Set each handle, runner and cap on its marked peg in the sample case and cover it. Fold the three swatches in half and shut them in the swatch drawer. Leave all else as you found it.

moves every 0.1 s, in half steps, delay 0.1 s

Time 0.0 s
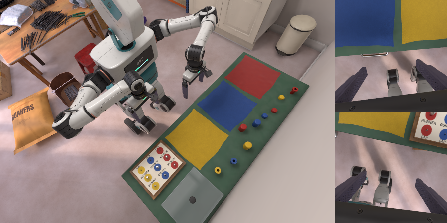C563 R453698350500600500434500425128e390642311 L515703385500600500434499425128e538648455

hold
B503500496
B510500485
B519500471
R500502497 L500502497 B528499458
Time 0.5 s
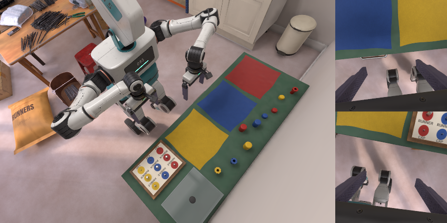C563 R452698345500600500431500428128e387642309 L516703378500600499431499428128e542648447

B535498447
L500500497 B540497438
R499500499 B544497432
L498500499 B546497429
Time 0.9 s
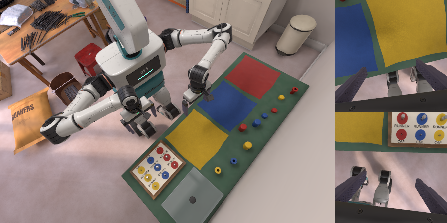C563 R447698328500600500419500442128e376642305 L515703347499600500419499442128e553648411

B546497430
B544498433
B539498440
B533498449
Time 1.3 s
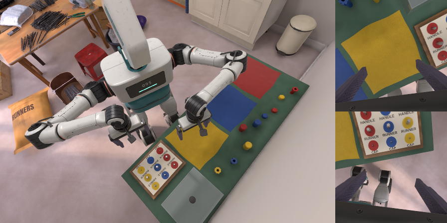C563 R439698311500600500409500458128e366642302 L509704318499600500409499458128e558648378

B526498460
B517499473
L501500503 B508500487
R501498503
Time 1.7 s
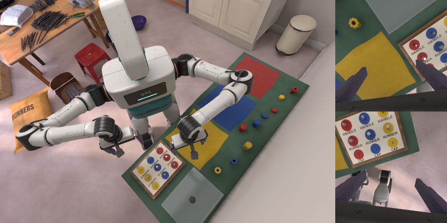C563 R432698302500600500405500468128e357642301 L503704301499600500405500468128e558648350

hold
hold
hold
R488502491499500497500 L508502495498500499460
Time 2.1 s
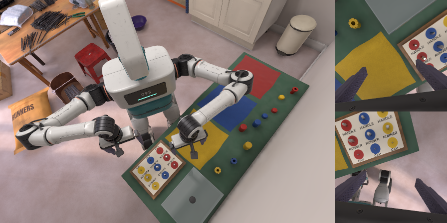C563 R432698302500600500405500468128e358642301 L503704302499600500405499468128e558648351

R475502480500502494500 L519506490494502498460
R460502469500504489500 L528510482492504497460
R448504460498502487500 L536512477491504497460
R440504455497502486500 L542514473486504497460
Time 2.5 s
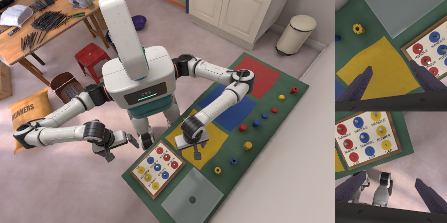C563 R424699296508600499405507470128e346649306 L509706298501600494405499470088e561649353

R434504448497504484500 L547516470486506497467
R432504448497506484500 L549518471487506495500
R432506448497506484500 L548516468485506495500
R434504448497504484500 L549514469485506495500
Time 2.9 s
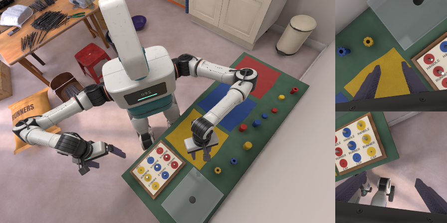C563 R409700285521598497406519473128e331660317 L519709291503599483403499475055e566653358

R432504446497504484500 L549516469487504495500
R432504446497504484500 L547516470486504497500
R434504448497504486500 L547514470486506497500
R442502456498504489500 L541514474487506495500
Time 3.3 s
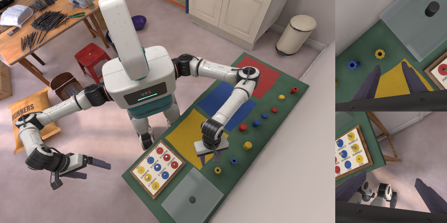C563 R393701273533594495408531475128e324667326 L530713284505596473402499479055e570657363

R452502463498504489500 L533512478489504496500
R463502472499504491500 L525506483492502497500
R475502480498502495500 L519504490494502498500
R489500490 L510504495
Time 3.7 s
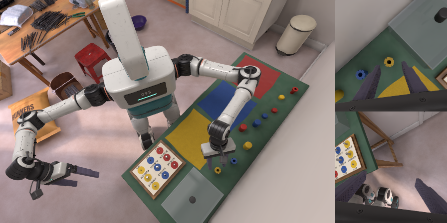C563 R385701266540592493410537477128e322669330 L536714280507594467402500481055e573659365

R497500497
R500500500
hold
L498500499
L499506496
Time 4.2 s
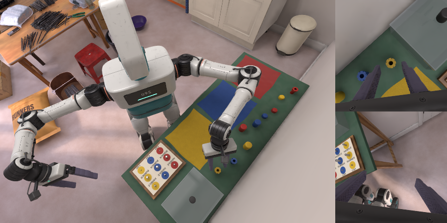C563 R384701266539592493410537476128e322669330 L536715280507594466402500481055e573659365

L501516492
L501526490e498504495
L504530489e498504495
L504530489
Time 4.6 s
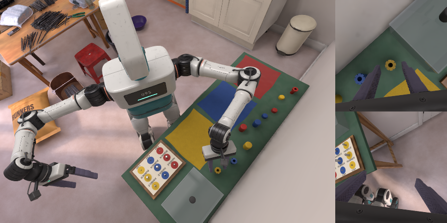C563 R384701266539592493410537477128e322669330 L537720278507594466402500481055e572660364

L502530488
L501524490499498502500
L502516494
L501508498500500500500
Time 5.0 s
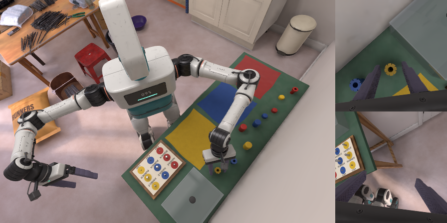C563 R384701266539592493410537477128e322669330 L537725276506594466402500481055e572662363

hold
hold
hold
L500500500500500500493
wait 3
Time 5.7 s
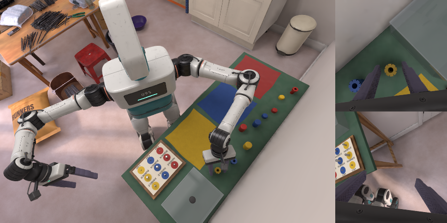C563 R384701266539592493410537476128e322669330 L537725276506594467402500481049e572663363

L500498500500500500493
hold
L500500500500500500493
hold
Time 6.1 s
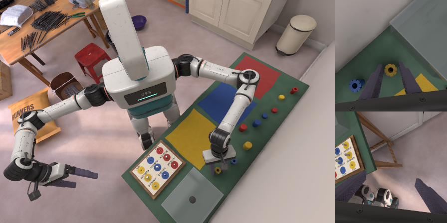C563 R384701266539592493410537477128e322669330 L537725276506594467402500481041e572663363

L500500500500500500493
hold
L500500500500500500493
hold
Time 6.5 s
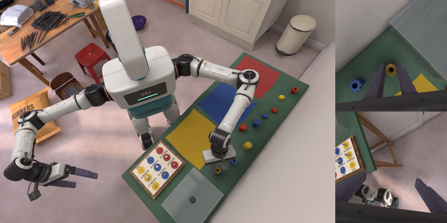C563 R384701266539592493410537477128e322669330 L537725276506594467402500481029e572663363

hold
hold
L500484500
L500464500
L500442500
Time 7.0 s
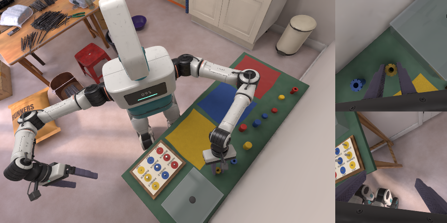C563 R384701266539592493410537477128e322669330 L537721276506594466402500481029e572661363

L496428501
L479422499
L459428496
L432454495500502500500
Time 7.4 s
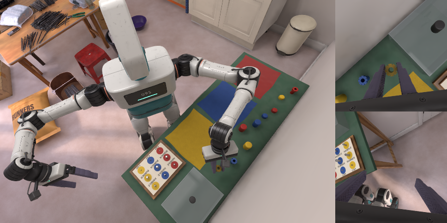C563 R384701266539592493410537477128e322669330 L532705276506594466402500481029e568654360

L411482494500504500500
L403496493500506500500e458478457
L403498493
L403500493500504500500
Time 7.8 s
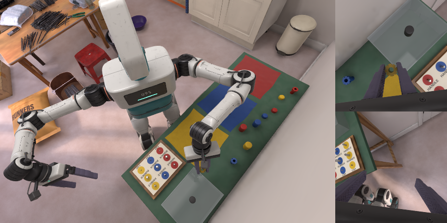C563 R384701266539592493410537477128e322669330 L515703274506594466401500484029e562651353

L403502491499506502500
L403500493499506502500
L403500493
L403500493498504499500
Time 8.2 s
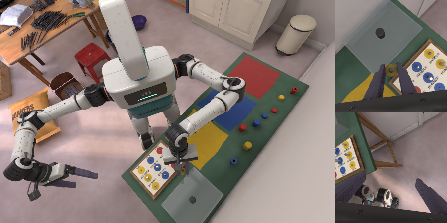C563 R384701266539592493410537477128e322669330 L490703273504594467401500487029e546648341

L403500493498506499500
L403500493499506502500
L405500493499504502500
L405504493499504502500
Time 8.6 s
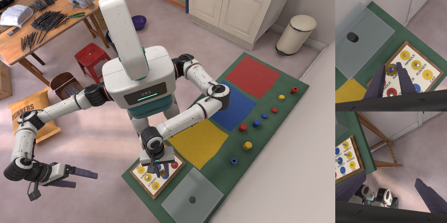C563 R384701266539592493410537477128e322669330 L468703271503594466400500491029e529647333

L407510492500504500500
L430528494500504500500
L455542496
L480540497
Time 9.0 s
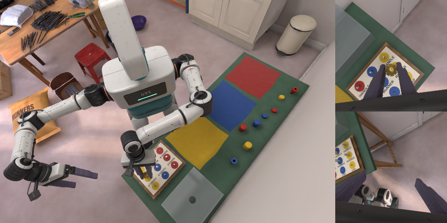C563 R384701266539592493410537477128e322669330 L453707270503594467400500493029e517648330

L494532500
L498518499
L501506498
hold
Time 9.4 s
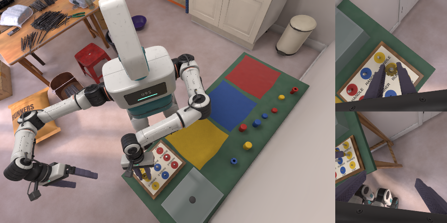C563 R384701266539592493410537476128e322669330 L451713269502594466400500493029e516651328

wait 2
L500504500
L500510500
L500512500
L499510502
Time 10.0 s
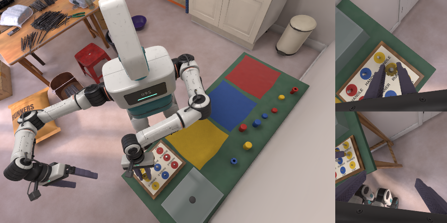C563 R384701266539592493410537477128e322669330 L451714269502594466400500493029e516652328

L499510502
L500512500
L500512500
L500510500
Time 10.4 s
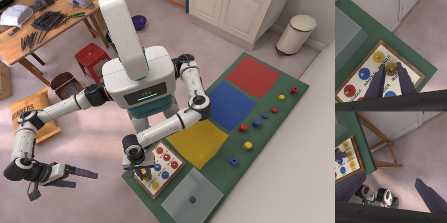C563 R384701266539592493410537477128e322669330 L451717270502594466400500493029e516653328

L500510500
L500512500
L500512500
L500510500
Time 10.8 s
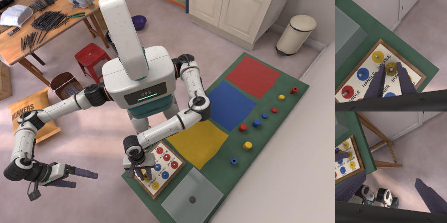C563 R384701266539592493410537477128e322669330 L451719270502594466400500493029e516654328

hold
L500502500498500499500
hold
hold
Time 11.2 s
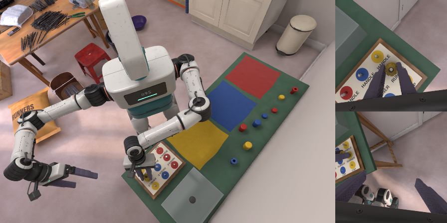C563 R384701266539592493410537476128e322669330 L451720270502594465400500493029e516654328

L500502500500500500517
hold
hold
hold
hold
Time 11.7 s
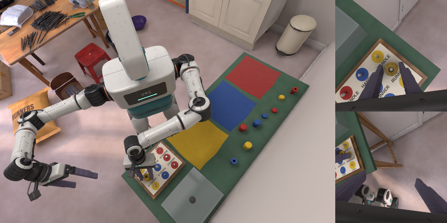C563 R384701266539592493410537477128e322669330 L451721270502594465400500493046e516655328

L500498500
hold
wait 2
L501484503
L501464504
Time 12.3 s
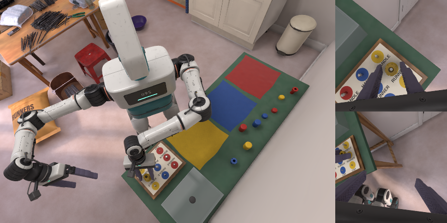C563 R384701266539592493410537477128e322669330 L451719270502594465400500493046e516654328

L501444509
L510434514
L539446521502496501500
L569466527502492501500
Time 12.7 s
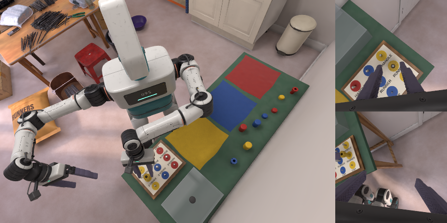C563 R384701266539592493410537476128e322669330 L453708272502594465400500493046e517649329

L589486530500490500500
L593498531500490500500e584492532
L595502530502490501500e580494537
L595502530503490499500
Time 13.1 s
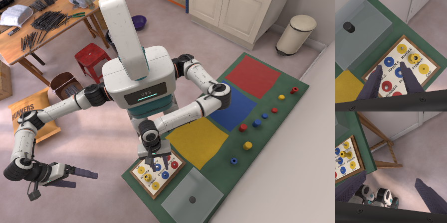C563 R384701266539592493410537476128e322669330 L473705279504594465401499486046e534646335

L595502532501490498500
L593502531501490498500
L594502529503490499500
L595502530502490501500
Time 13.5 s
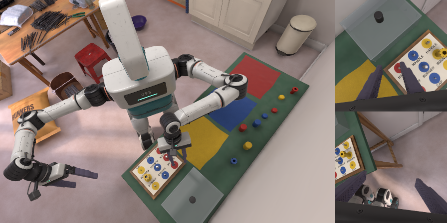C563 R384701266539592493410537476128e322669330 L494705286507594466402500478046e552647346

L595502530502490501500
L594502529501490498500
L593502531501490498500
L595502532503490499500e549512571
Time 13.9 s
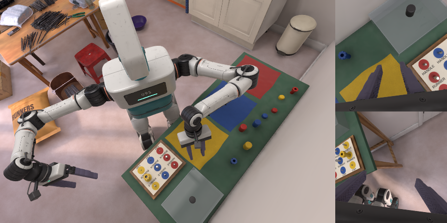C563 R384701266540592493410537476128e322669330 L518706294510594467405499470046e569651363

L595500530502490501500e541512570
L594500529500490500500e536518570
L594502529501490498500e531522567
L593502531501490498500e527522567
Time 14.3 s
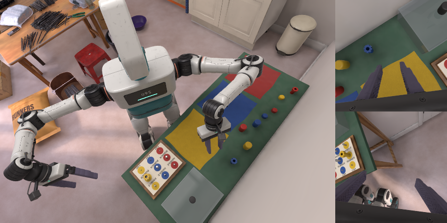C563 R384701266539592493410537477128e322669330 L539706300512594468407499463046e578655379

L593502531501490498500e521520565
L595502532501490498500e518522564
L595500530500490500500e513520560
L594504527500490500500
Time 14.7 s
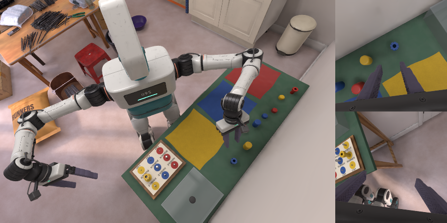C563 R384701266539592493410537476128e322669330 L560706307514594469410499456046e582660394

L588518521501490498500
L578536513503492499500
L554554498
L528562487
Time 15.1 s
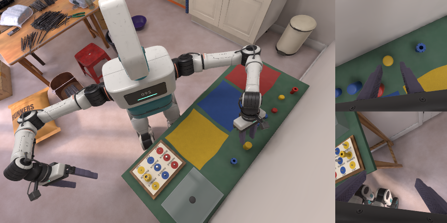C563 R384701266539592493410537476128e322669330 L577714310516594471412500452046e583665401

L514558484
L508548484
L505536487
L503524492
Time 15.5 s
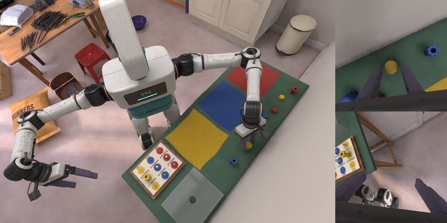C563 R384701266539592493410537477128e322669330 L579724307516594471412500452046e583667400

L501512496
L501504498
hold
hold
L500500500498500499493
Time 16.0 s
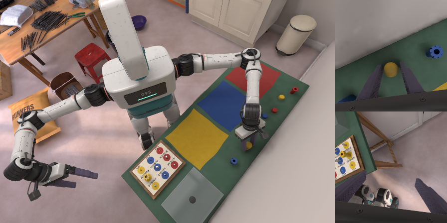C563 R384701266539592493410537477128e322669330 L580726306516594471412500452046e583668399

hold
hold
L500500500502500501493
L500500500502500501493
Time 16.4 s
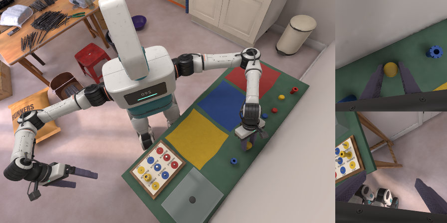C563 R384701266539592493410537476128e322669330 L580726306516594471412500452036e583668399

L500500500500500500493
L500500500498500499493
hold
L500500500500500500493
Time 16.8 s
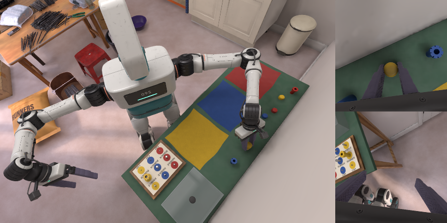C563 R384701266539592493410537476128e322669330 L580726306517594470412500452033e583668400

L500500500502500501504
hold
hold
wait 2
L500482500
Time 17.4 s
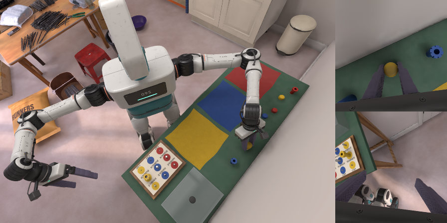C563 R384701266539592493410537476128e322669330 L580726306516594471412500452033e583668399

L500462500
L498442499
L494428498e497476490
L476424491e495468479
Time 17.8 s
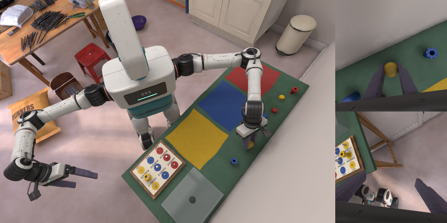C563 R384701266539592493410537477128e322669330 L579717306516594471412500452033e583665398

L453430483500504500500
L431456473500508500500
L415484465500508500500
L407498462500510500500
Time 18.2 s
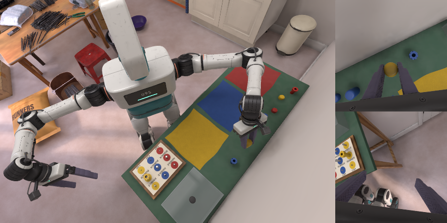C563 R384701266539592493410537477128e322669330 L567704302515594470411500455033e581659388

L407500464500510500500
L407500464499510502500e480478444
L407500462497512501500
L409498463498512499500
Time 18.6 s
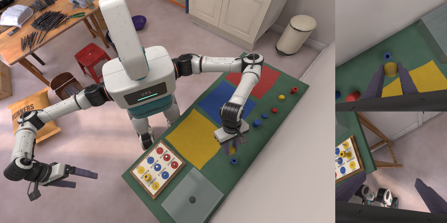C563 R385701266539592493410537476128e322669330 L546704293513594469408500462033e576654375

L407500464500510500500
L407500464499510502500
L408500465499510502500
L409500463500510500500e451482440
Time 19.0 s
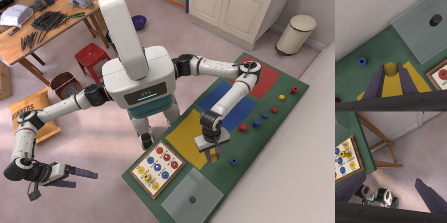C563 R384701266539592493410537477128e322669330 L526704285511594468405500470033e567651360

L407500462500510500500
L407498464500510500500
L407498464497510501500
L408500465497512501500
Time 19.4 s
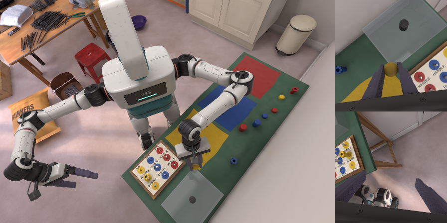C563 R384701266539592493410537477128e322669330 L505704277508594468403501477033e554648346

L409500463499512502500
L407500462500510500500
L407500464498510499500
L407498464497510501500
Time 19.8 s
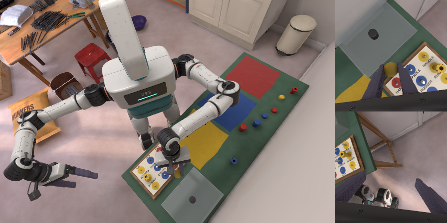C563 R385701266539592493410537477128e322669330 L487704270506594468401501484033e541648338

L410500466497510501500
L422510470498510499500
L437522475498508499500
L461534484499504502500
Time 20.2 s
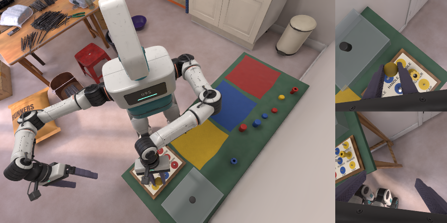C563 R384701266539592493410537477128e322669330 L465706262504594467400501492033e521650330

L482540491
L494536498
L497528501
L502514501
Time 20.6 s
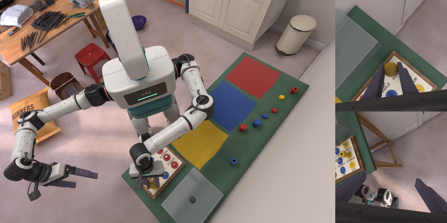C563 R384701266539592493410537476128e322669330 L461714260502594466400500493033e519654328

hold
hold
hold
L500502500
L500506500
